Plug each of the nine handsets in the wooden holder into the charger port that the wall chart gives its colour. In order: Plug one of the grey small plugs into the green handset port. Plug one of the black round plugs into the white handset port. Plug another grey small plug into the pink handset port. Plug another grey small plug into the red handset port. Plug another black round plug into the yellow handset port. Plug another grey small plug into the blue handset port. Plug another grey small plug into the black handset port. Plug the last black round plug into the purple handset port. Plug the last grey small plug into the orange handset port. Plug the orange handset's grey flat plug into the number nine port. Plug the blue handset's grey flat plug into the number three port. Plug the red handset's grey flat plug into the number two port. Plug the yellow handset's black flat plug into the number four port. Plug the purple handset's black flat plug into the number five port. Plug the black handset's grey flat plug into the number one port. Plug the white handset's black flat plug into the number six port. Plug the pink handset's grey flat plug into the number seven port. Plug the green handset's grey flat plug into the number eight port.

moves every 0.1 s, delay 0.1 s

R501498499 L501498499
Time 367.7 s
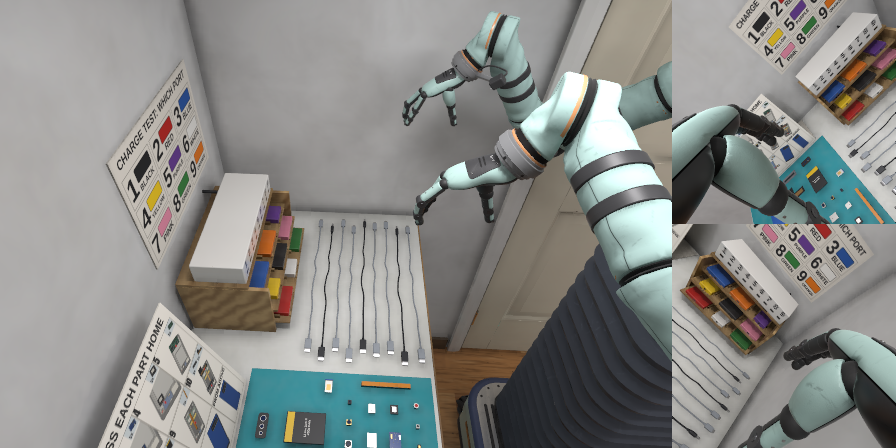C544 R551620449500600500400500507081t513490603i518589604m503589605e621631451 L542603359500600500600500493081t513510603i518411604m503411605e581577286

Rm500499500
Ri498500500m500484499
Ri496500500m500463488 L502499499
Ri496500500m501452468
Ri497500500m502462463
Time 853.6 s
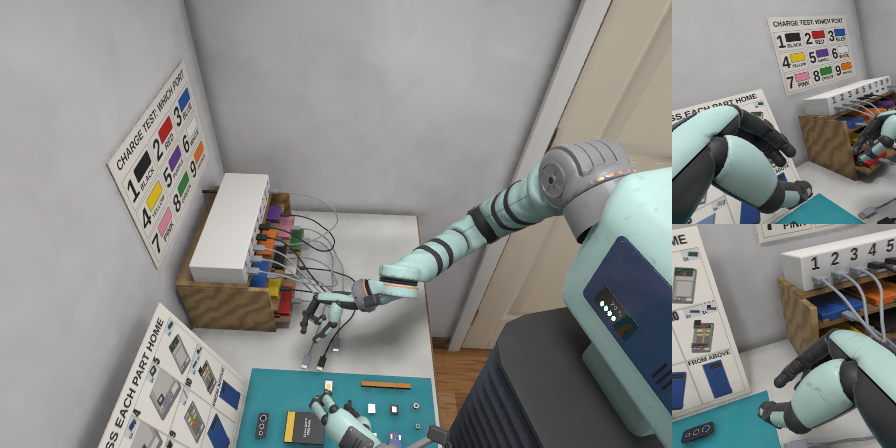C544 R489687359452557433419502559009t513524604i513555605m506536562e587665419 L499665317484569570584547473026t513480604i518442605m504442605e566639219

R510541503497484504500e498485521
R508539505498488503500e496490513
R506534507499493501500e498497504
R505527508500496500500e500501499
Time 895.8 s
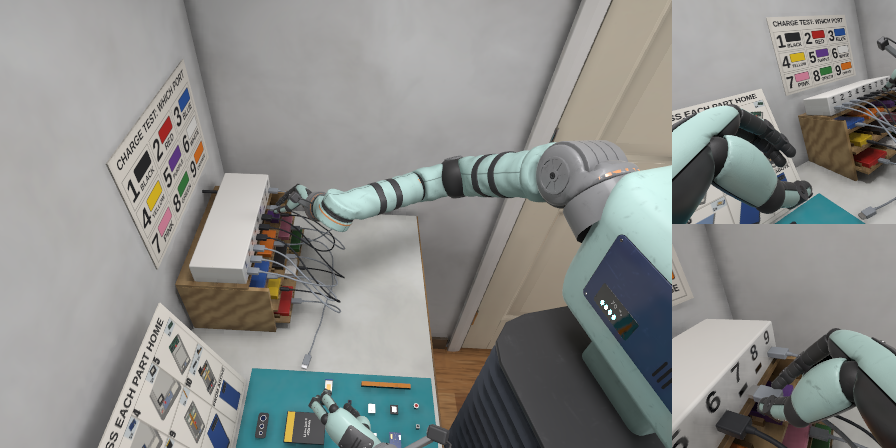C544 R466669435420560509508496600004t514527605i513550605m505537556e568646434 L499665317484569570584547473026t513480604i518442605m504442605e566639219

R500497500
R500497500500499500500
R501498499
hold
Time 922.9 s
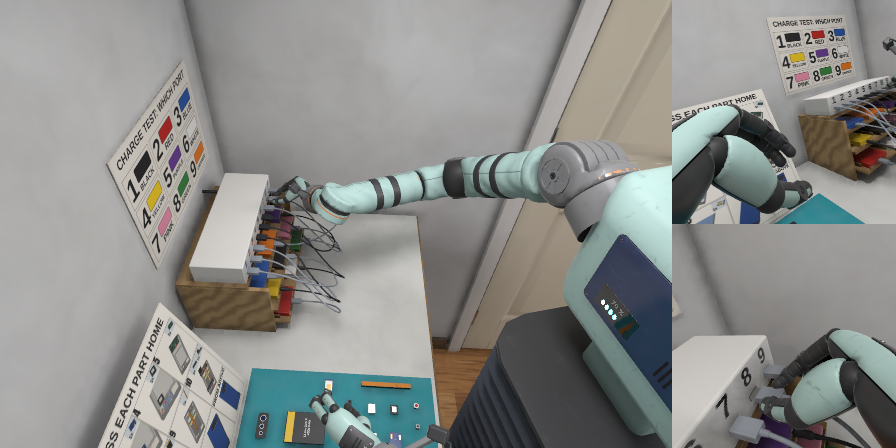C544 R464669443417555511511498599003t513528604i513550605m506537556e569646434 L499665317484569570584547473026t513480604i518442605m504442605e566639219

Rt501510497i501490497m500500498
Rt502511496i502489496m500501498
Rt502513496i502488496
hold
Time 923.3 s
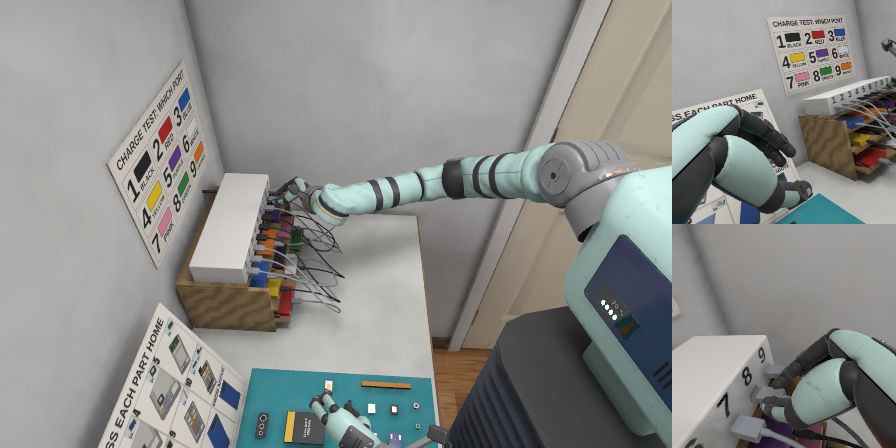C544 R464669443417555512512497599003t513528604i513550605m506538554e569646433 L499665317484569570584547473026t513480604i518442605m504442605e566639219

hold
R499498500t503520492i504480491
R497498500t504528486i506472485
R496498499499501501500t504529486
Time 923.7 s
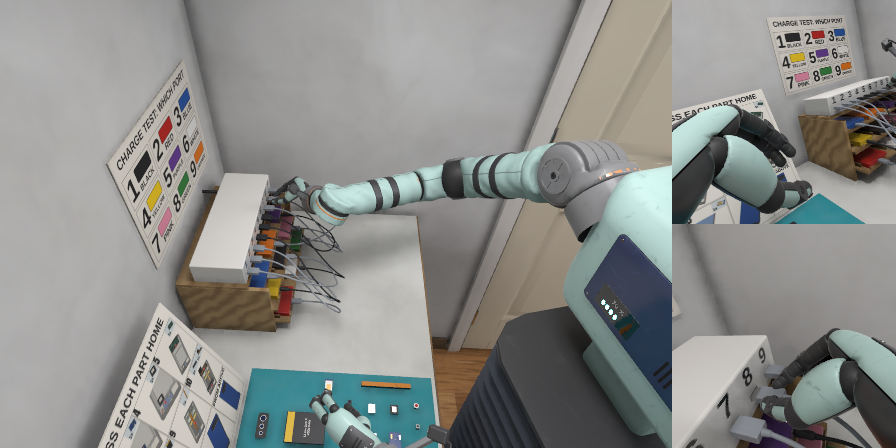C544 R464669443417555512512497599002t513529604i513550605m506538553e568646433 L500665317484569570584547473026t513480604i518442605m504442605e566639219

hold
R497499500500501500500i506472484
R496499500
R496499499
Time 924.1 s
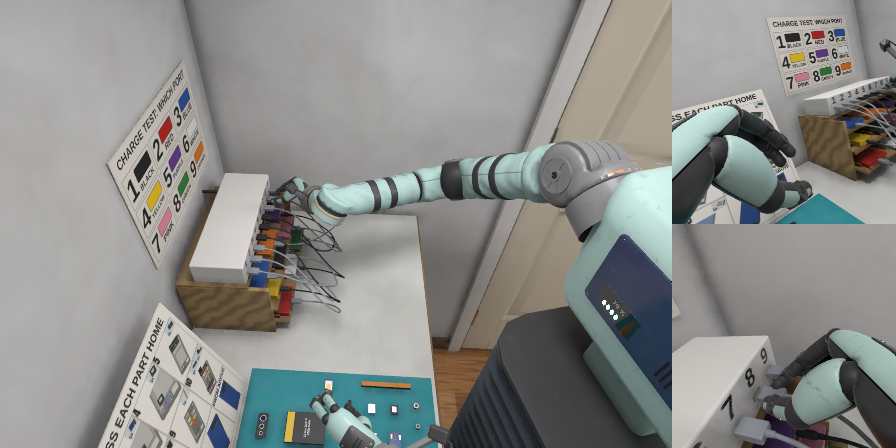C544 R463669443417555513514498599002t512529604i513550605m506538553e567647432 L500665317484569570584547473026t513480604i518442605m504442605e566639219

R496499499
R496499500
R495499500
hold
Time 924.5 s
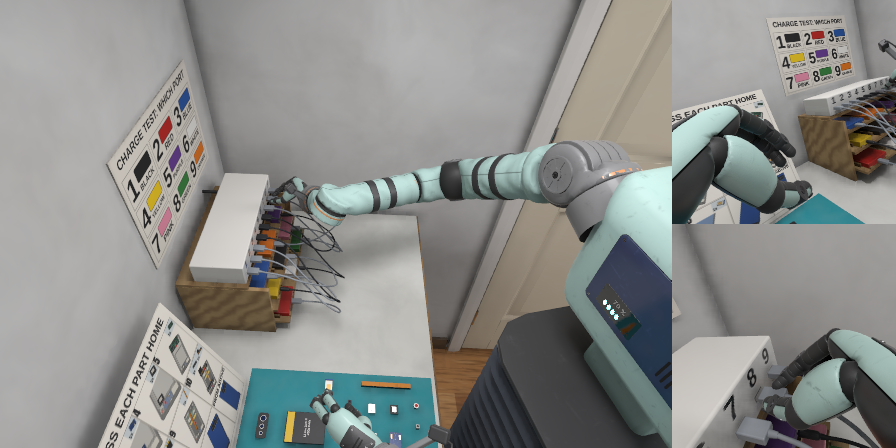C544 R463669443417555513514498599002t512529604i513550605m506538553e566647432 L500665317484569570584547473026t513480604i518442605m504442605e566639219

hold
R496499500
R496499500
R496499499
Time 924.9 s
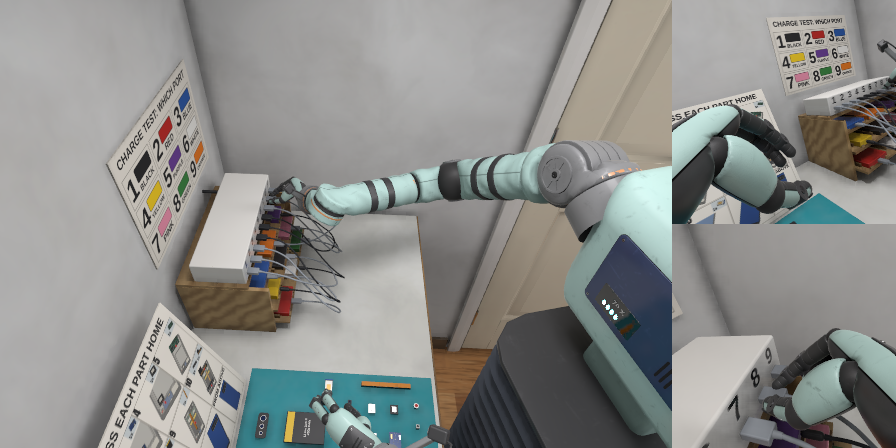C544 R462669443418555513514498599002t512529604i513550605m506538553e566647432 L500665317484569570584547473026t513480604i518442605m504442605e566639219

Rt507528486i506472485m500500499
R495499499
hold
R495499500
R494499500
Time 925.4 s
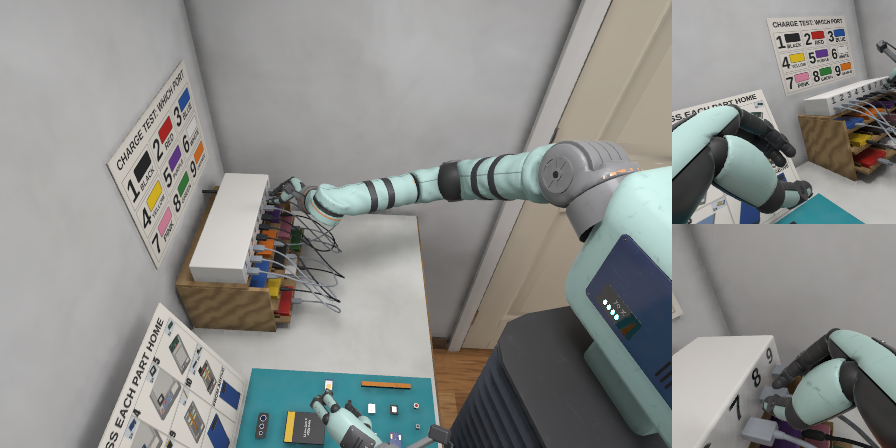C544 R462669443418555513514498599002t512530604i513550605m506538552e566647432 L500665317484569570584547473026t513480604i518442605m504442605e566639219

hold
hold
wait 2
R497499500t507522490i504477489
R498500500500499500500t507518493i504481492
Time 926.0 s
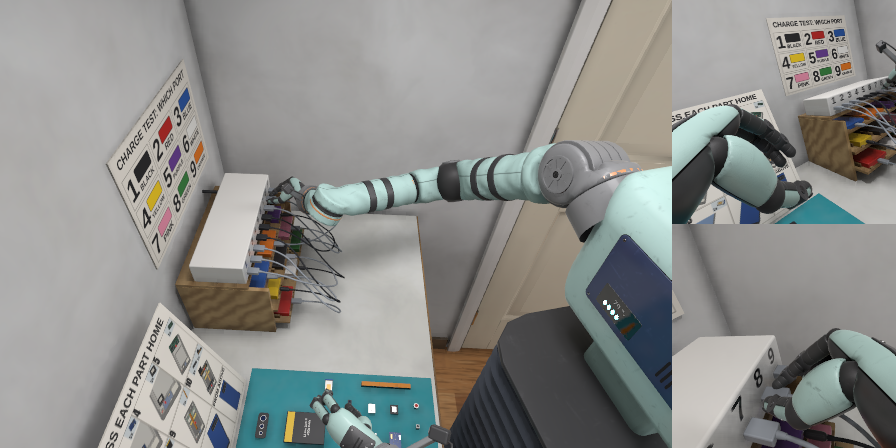C544 R461669443418555513514498599002t512530604i513550605m506538552e565647432 L500665317484569570584547473026t513480604i518442605m504442605e566639219

R499500500500498500500t507515495i503484494
R501500500t506513496i503486495
R501500500500499501500t504511496i502487495
R501499499t503511497i501488496
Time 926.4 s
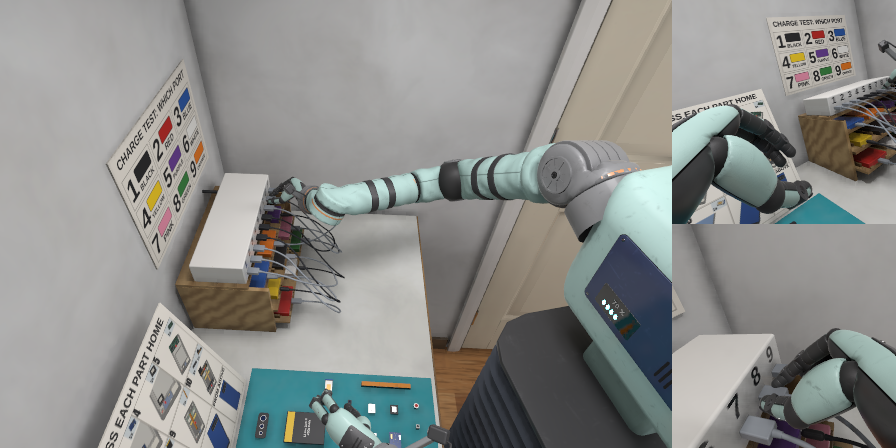C544 R462669443417555511512498599003t515529604i514550605m506538552e567647432 L499665317484569570584547473026t513480604i518442605m504442605e566639219

R502499499t503510497i501489496
Rt503509498i502490497
R502498499
Rt502508498i501490497
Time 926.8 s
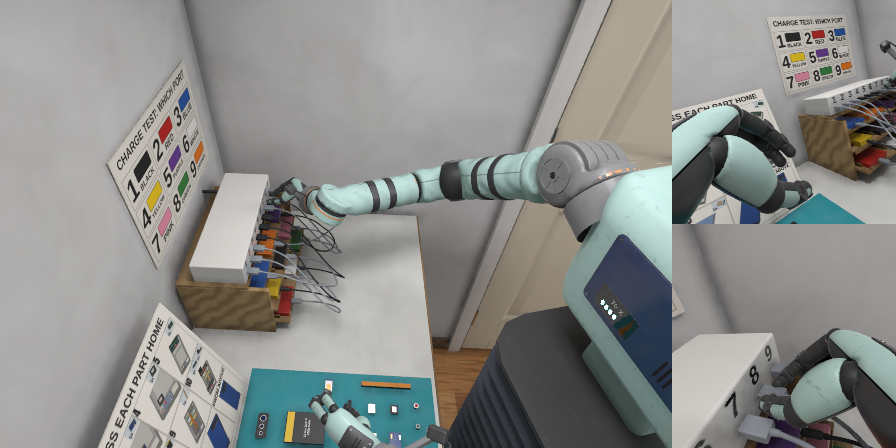C544 R462669443417555511511498599003t515528604i514551605m506538552e568647433 L499665317484569570584547473026t513480604i518442605m504442605e566639219

Rt501507498i501492497
Rt499504499i500495499m500500501
Rt499503499m500500502
Rm500499503
R502499500
R503499500t500504499i501494498
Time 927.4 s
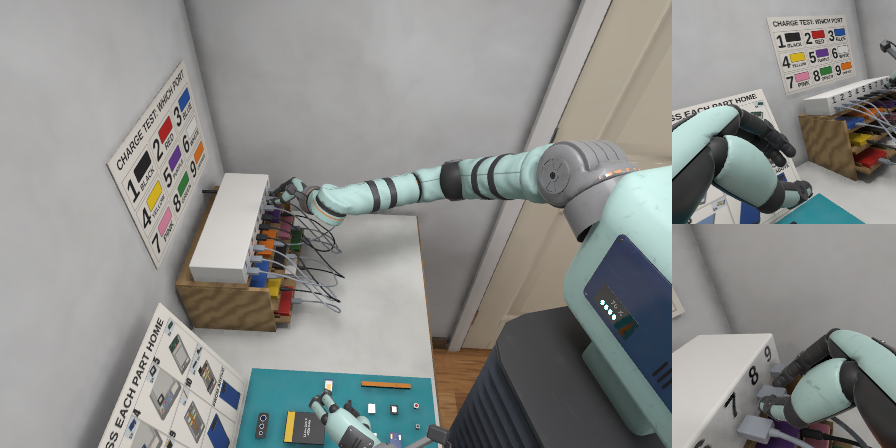C544 R462669443417555511511498599004t515528605i513551606m506537555e568647433 L499665317484569570584547473026t513480604i518442605m504442605e566639219

R503498499
R503498499t499506498i501494498
Rt499507498i501492498m500501499
Rt499508497i501491497
Rt499509497i501490496m500501498
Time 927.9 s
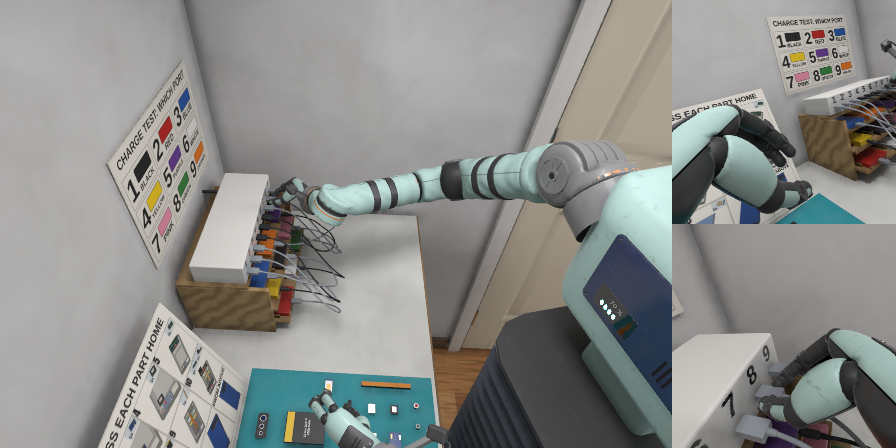C544 R463669443417555511511498599004t515528604i513550605m506538554e568647433 L499665317484569570584547473026t513480604i518442605m504442605e566639219

Rt499507498i501492497
R501497499t500502500i501498500m500499500
Rt500499500i500501500m500499501
R501497499t500499500i500502500
Rt500499500m500500501
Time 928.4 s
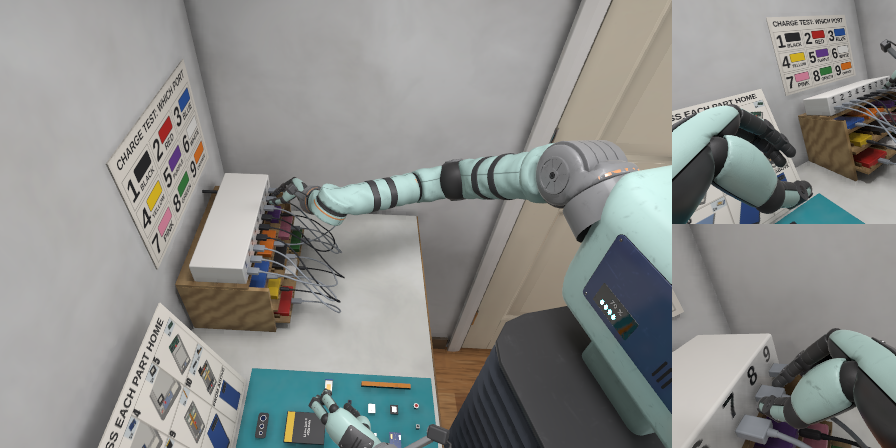C544 R463669443417555511512498599006t515526605i513552605m506537554e568647433 L499665317484569570584547473026t513480604i518442605m504442605e566639219

Rt500499500
hold
R502497499
R503493499
R506489499t500497500i500503500
R511482499m500500501
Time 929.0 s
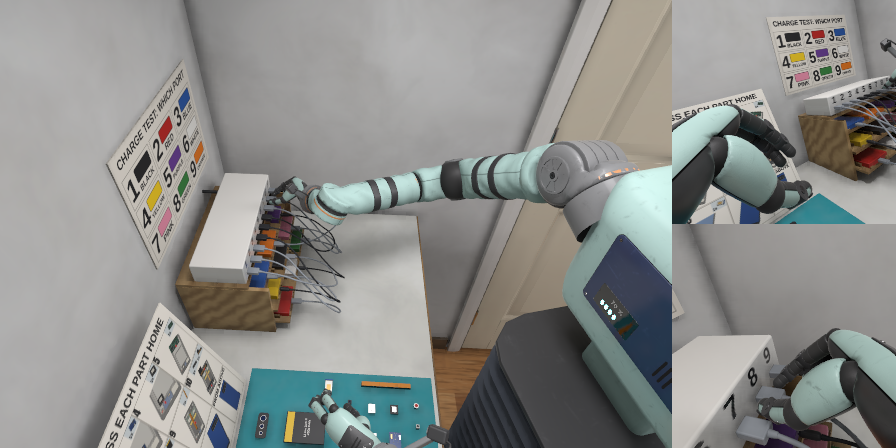C544 R463668443417555511512498599007t515525605i513553605m506537555e569646434 L499665317484569570584547473026t513480604i518442605m504442605e566639219

R517476497t499498500m500500504
R523472493t499493500i500507500m499500505
R527473489t499497500i500503500m499500505
R528478485500499500500t499493500i500507500m500499503
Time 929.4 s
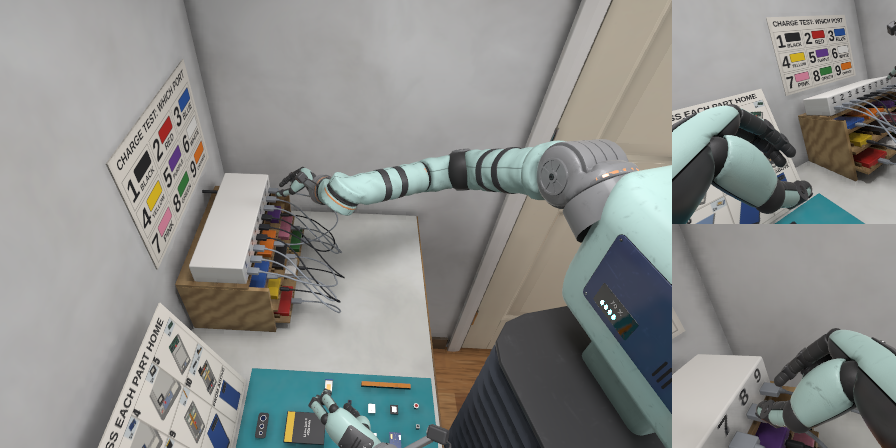C544 R471658441417555511511498599014t514521605i513558605m505537559e574641440 L499665317484569570584547473026t513480604i518442605m504442605e566639219

R529485483500498500500t499498500i499501500m500500502
R529490482499496500500t499493500i499506500m500500502
R529494480499494500500t499498500i499501500e520492510
R530496478499493501500t500493500i500507500
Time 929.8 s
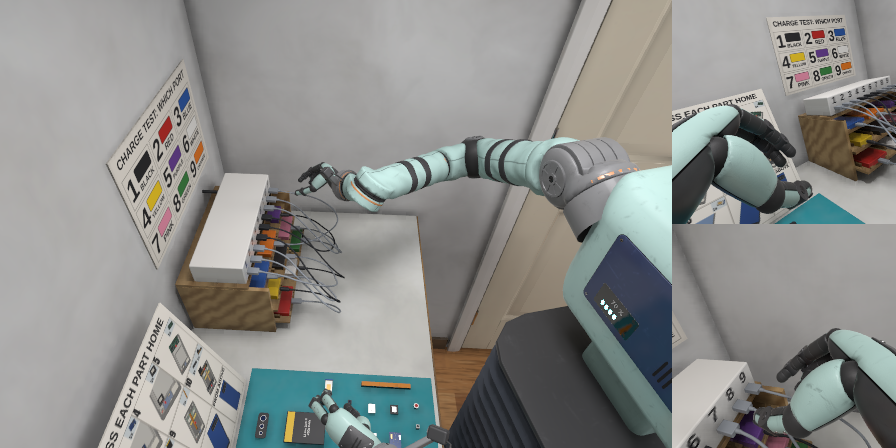C544 R483652433416554506507499600021t513516605i512563605m505537562e583637444 L499665317484569570584547473026t513480604i518442605m504442605e566639219

R531497477499492501500t500499500i500501500
R530497477500493500500t500494500i500506500
R527498478500494500500t500499500i500501500
R519498483499495501500t500493500i500507500
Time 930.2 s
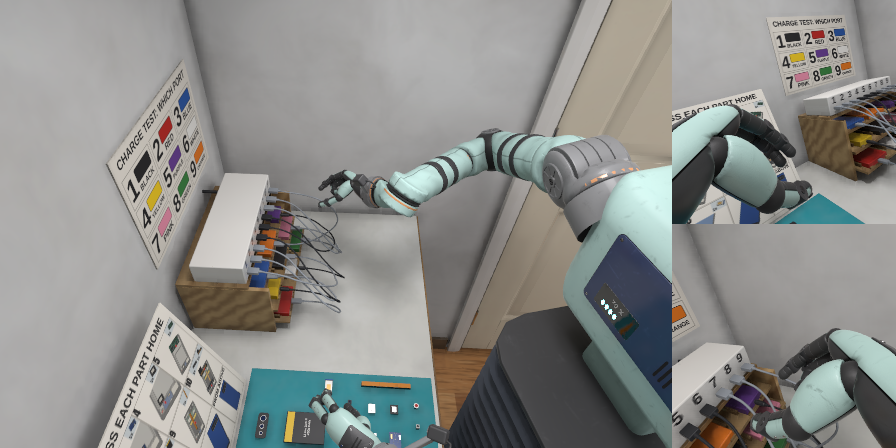C544 R496652423416554497496499600028t513512605i512567605m505537562e592636447 L499665317484569570584547473026t513480604i518442605m504442605e566639219

R512498489499497501500t500489500i500510500
R506499494t500484500i500515500
Rt500482498i500514499
Ri500512498
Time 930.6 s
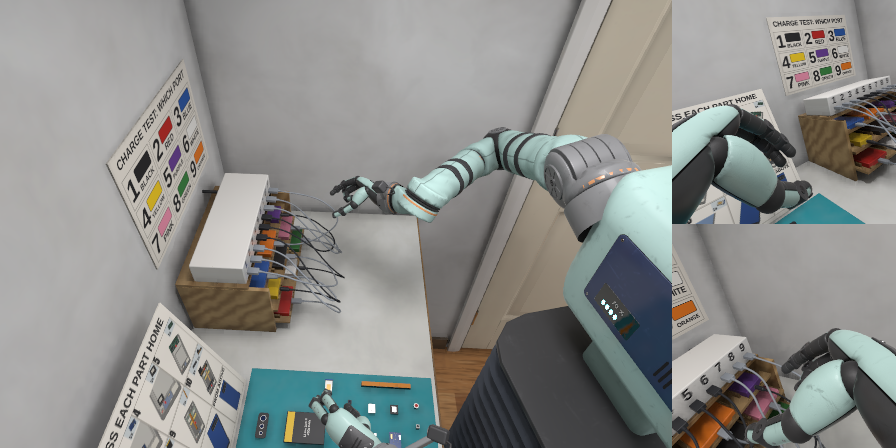C544 R500652419415553493492500600047t513499605i512580606m505537562e594636447 L499665317484569570584547473026t513480604i518442605m504442605e566639219

Ri501507498
hold
hold
hold
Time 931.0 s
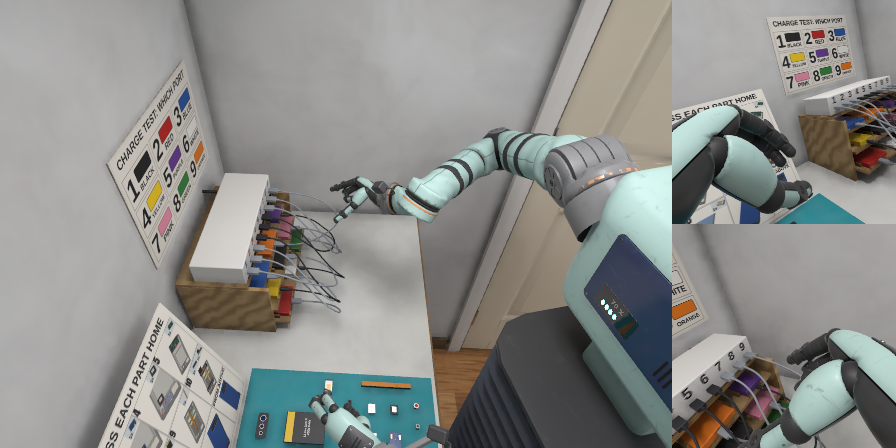C544 R500652419415553493492500600060t513489603i513587604m505537562e594636447 L499665317484569570584547473026t513480604i518442605m504442605e566639219

hold
hold
hold
hold
hold
hold
hold
hold
hold
hold
hold
hold
hold
Ri500502499
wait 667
L507495499t500505500i500495500m500495500
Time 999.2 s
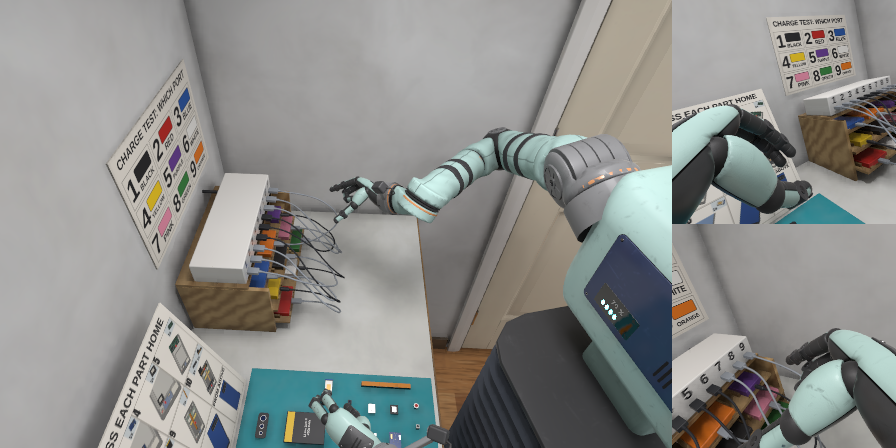C544 R500652419415553493492500600060t513489603i513587604m505537562e594636447 L499665317484569570584547473026t513480604i518442605m504442605e566639219

L513491498t500503500i500497500m500496500
L516489498t500508500i500492500m500492500
L516489498t500503500i500498500m500498500
L514491499t500507500i500493500m500494500
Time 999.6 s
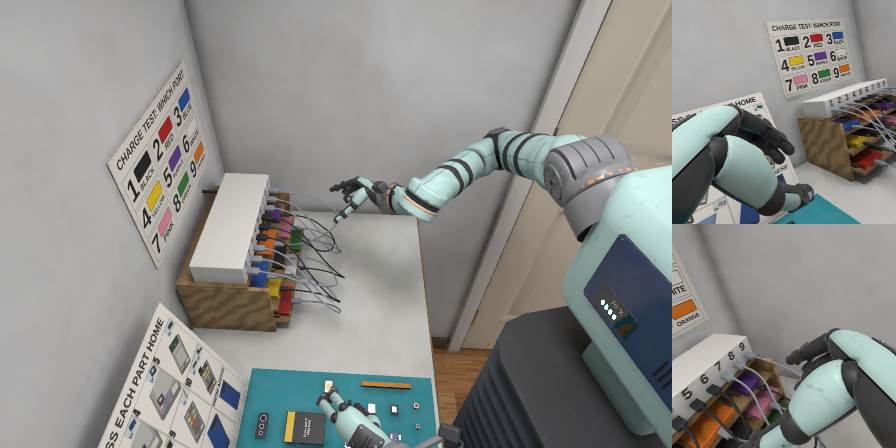C544 R500652419415553493492500600060t513489603i513587604m505537562e594636447 L504662317484569570584547473036t513485604i518436605m504436605e569639216

L512492499t500510500i500490500m500490500
L510494499t500515500i500485500m500484500
L507495499t500516501i500482500m500482501
L504496500t500516499i500485499m500484500
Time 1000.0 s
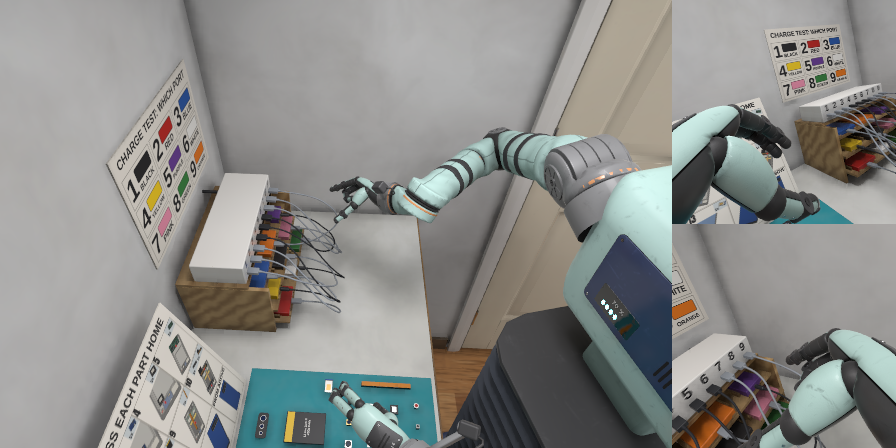C544 R500652419415553493492500600060t513489603i513587604m505537562e594636447 L509660317484570570584547473060t513496604i518424606m503424605e571639215

Lt500511499
Li500496499
Lt500503499m500498500
hold
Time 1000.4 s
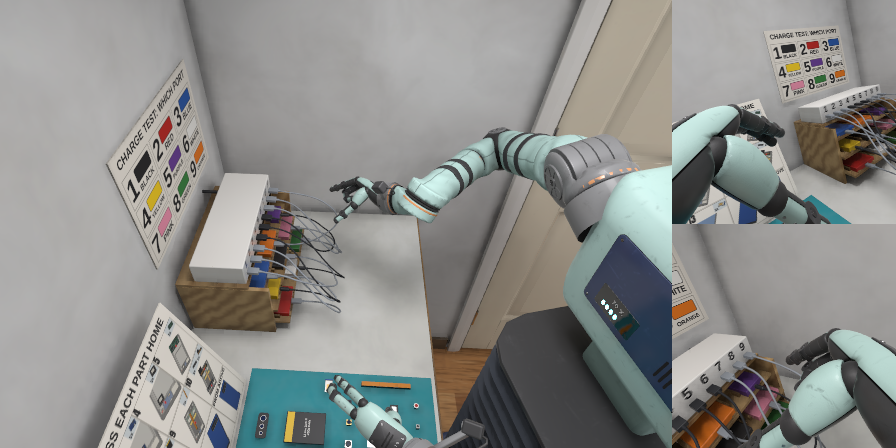C544 R500652419415553493492500600060t513489603i513587604m505537562e594636447 L509659317484569570584547473081t513510604i518411604m503411605e571639215

hold
hold
hold
hold
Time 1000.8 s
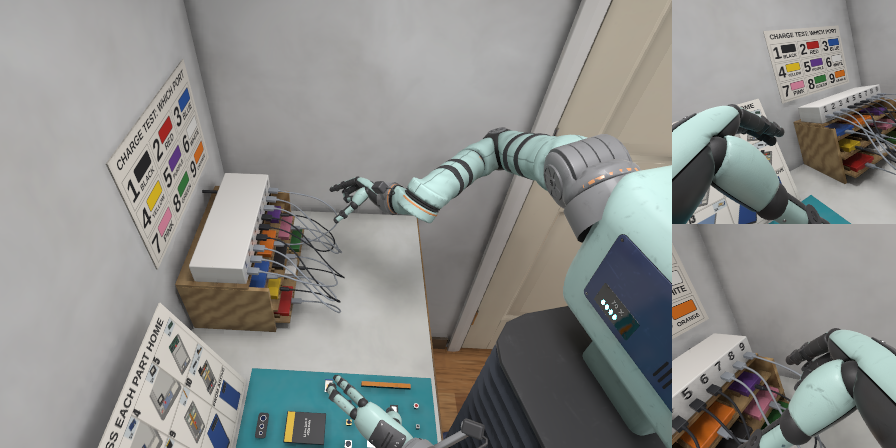C544 R500652419415553493492500600060t513489603i513587604m505537562e594636447 L509659317484569570584547473081t513511603i518411604m503410605e571639215

hold
hold
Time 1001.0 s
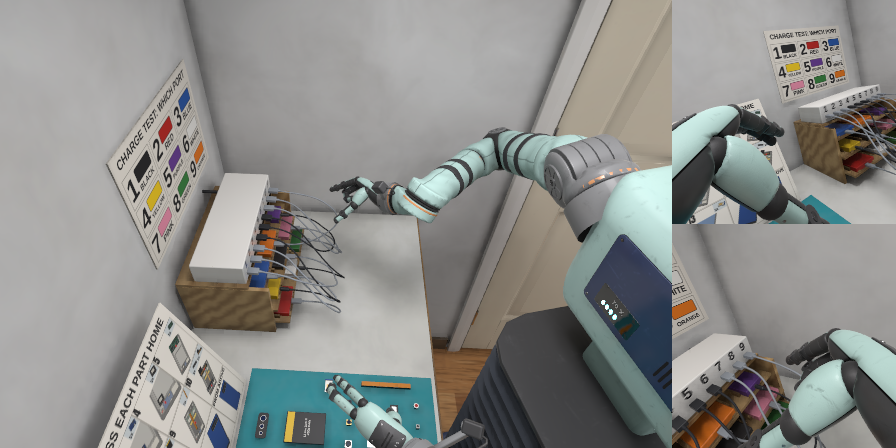C544 R500652419415553493492500600060t513489603i513587604m505537562e594636447 L509659317484569570584547473081t513511603i518411604m503410605e571639215

hold
hold
hold
hold
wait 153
done
